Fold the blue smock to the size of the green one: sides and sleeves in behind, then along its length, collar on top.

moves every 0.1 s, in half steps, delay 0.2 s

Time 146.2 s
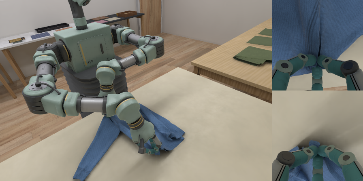C537 R507639335537592488419538544001t500492647i506505648m491506647e415573348 L454637385486598488471484406003t500508647i509494646m491494647e517571433

R517492517468474521500 L524490527488500511500
R517492517469472522500 L524492527488500511500
R517494517469470522500 L521494526488500511500
R517498517470470524500 L521498526489500513500
R516500518471470525500 L523502525489500513500
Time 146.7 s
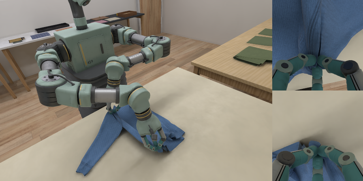C537 R510638337526593475408532521001t500493647i506505648m491505647e424570352 L458635390479596481472475407003t500508647i509494646m491494647e527574441

R518500519473470527500 L524506527489500513500
R518502519473468527500t500523485i471482475 L524508527488500511500
R518502519473468527500 L524510527488500511500
R518504519473468527500 L522510524488500511500
R517504517473470527500 L519510523491500511500
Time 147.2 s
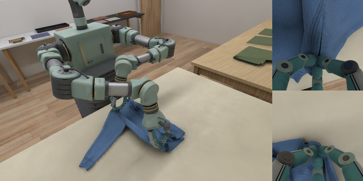C537 R514639340517591462401517497001t500493647i506505648m491505647e434568357 L463636394471592474475466409003t500508647i509494646m491494647e535580451

R516506516474472526500 L517510520491500511500
R513506515478476524500 L516512518491500511500
R512506513481480521500 L512512516490500510500
R512508513482482520500 L512514516491500509500
R511508512482484520500 L511516515491500509500
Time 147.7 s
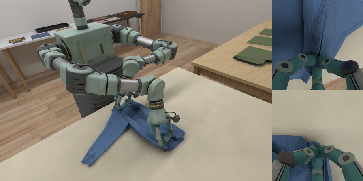C537 R517640343509586450403497477001t500493647i506505648m491505647e443569364 L467638397464588468478458412003t500508647i509494646m491494647e540588461

R511510512482484520500 L509516513491500509500
R510510510482484520500 L508516511491500509500
R507508510484484519500 L504514509491500509500
R506506508487486517500e528512532 L503512508
R504504505491490511500 L499510506496500505500
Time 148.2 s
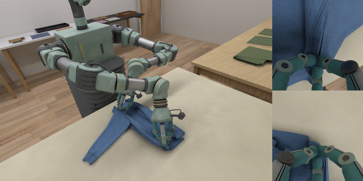C537 R519642344504581441407481468001t500493647i506505648m491505647e450572371 L469642400459583463480452414003t500508647i509494646m491494647e543595469

R502502503493494507500 L500506503
hold
L498500501498500501500
hold
hold
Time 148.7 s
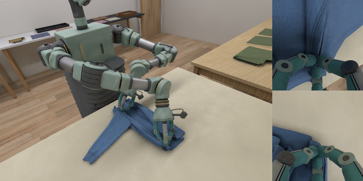C537 R520643345501578437411473464001t500493647i506505648m491505647e453573375 L469643400457581461482450416003t500508647i509494646m491494647e543598473

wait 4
R496496501 L494494499
R493492497 L492492496
R491488494 L487488492
R489486491 L483484490
R487486489 L479486488
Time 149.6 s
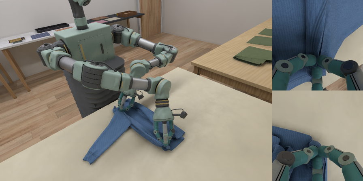C537 R520643345501578437411472464001t500493647i506505648m491505647e453573375 L469643400457581460482449416003t500508647i509494646m491494647e543599473

R486490491 L478488486
R486494491 L478494486
R489500491 L479500488
R489506491 L480508490
R490512493 L480514492
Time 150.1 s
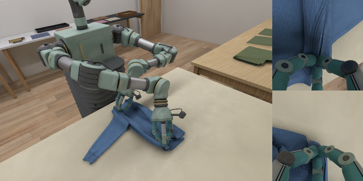C537 R518641343501578437411473464001t500493647i506505648m491505647e451571373 L466641398457581460482449416003t500508647i509494646m491494647e542597469

R490512493 L484516494
R494510495 L488514497
R495504496 L492510499
hold
hold
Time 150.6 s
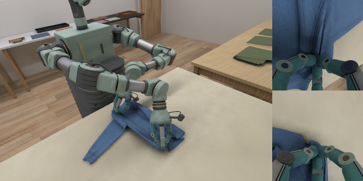C537 R517644342501578437411472464001t500493647i506505648m491505647e450572371 L463644396457581460482449416003t500508647i509494646m491494647e540600466

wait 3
R498498501t500521486i473483477m528484478
R502496503t500509493i486491487m516491488
R504496505498500501500t500491499i506502497m497502497
R505494506t500483500i516508499m488508499
R506494508497500502500t500481501i518510500m486509500
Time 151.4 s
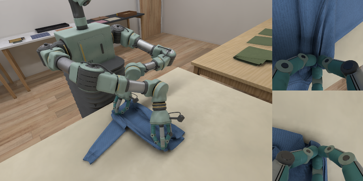C537 R517644342501578437411472464002t500492646i506504647m490505647e450572371 L463645396457581460482449416003t500508647i509494646m491494647e539600466

R505492511t500487501
R507488517500502500500t500495500i506503501m495503501
R507480520503502498500t500500501
R506472523505504496500t500501500
R503464525506506495500i499500500
